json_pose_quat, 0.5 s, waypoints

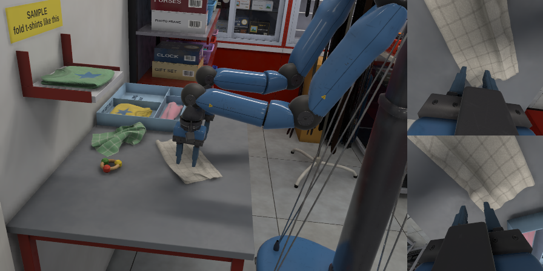R 540 -59 867, 6 1 -100, 100 -8 6, 40. L 558 140 867, 5 -3 -100, -100 8 -5, 40. Base. Camera 457 1141 1443, 5 -90 -43, -99 -8 7
{"right": {"position": [0.540, -0.059, 0.867], "rotation": [0.016, 0.733, 0.680, 0.026], "gripper": 0.040}, "left": {"position": [0.558, 0.140, 0.867], "rotation": [0.008, -0.678, 0.734, -0.028], "gripper": 0.040}, "base": [0.000, 0.000, 0.000]}

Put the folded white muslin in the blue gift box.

{"right": {"position": [0.517, -0.031, 0.866], "rotation": [0.012, 0.877, 0.481, 0.017]}, "left": {"position": [0.596, 0.123, 0.866], "rotation": [-0.006, -0.483, 0.876, -0.023]}}
